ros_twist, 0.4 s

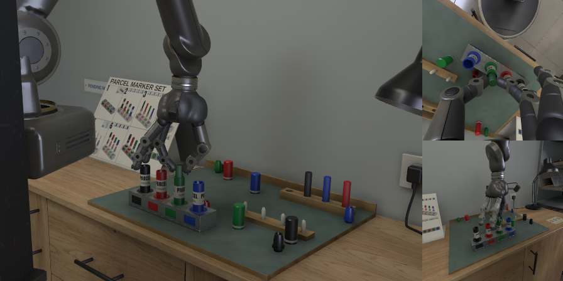R 432 -146 148, -1 6 -100, -9 99 6, 12, tips 0 -19 175, 30 94 176, 0 16 177, -30 94 176. Base. Camera -653 -564 480, 93 29 -23, 31 -95 2

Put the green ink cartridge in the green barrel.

twist: {linear: {x: -0.002, y: 0.000, z: -0.017}, angular: {x: 0.00, y: 0.00, z: 0.00}}
gripper: {position: 0.001}
thumb: {thumb_x: 0.000, thumb_y: 0.000, thumb_z: 0.000}
index: {index_x: 0.000, index_y: 0.000, index_z: 0.000}
middle: {middle_x: 0.000, middle_y: 0.000, middle_z: 0.000}
ring: {ring_x: 0.000, ring_y: 0.000, ring_z: 0.000}
cmd_vel: {linear: {x: 0.000, y: 0.000}, angular: {z: 0.000}}
